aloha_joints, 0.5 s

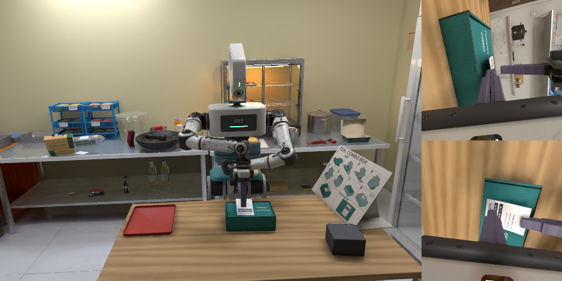R joints 85 11 -87 73 76 -87 -24, 560 -31 116, 17 -2 -99, -98 6 -17, 0. L joints 65 2 -115 105 -9 -111 24, 476 -20 97, 96 7 -26, 26 2 97, 0. Torso joints 392. Base. Camera 1769 -197 768, -96 2 -27, 3 100 -3
[1.128, 0.029, -2.007, 1.834, -0.156, -1.940, 0.414, 0.00, 1.486, 0.194, -1.524, 1.274, 1.324, -1.513, -0.425, 0.00, 0.392, 0.000, 0.000, 0.000]

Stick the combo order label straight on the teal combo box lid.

[1.130, 0.031, -2.004, 1.838, -0.154, -1.939, 0.411, 0.09, 1.430, 0.174, -1.547, 1.248, 1.279, -1.460, -0.418, 0.00, 0.392, 0.000, 0.000, 0.000]
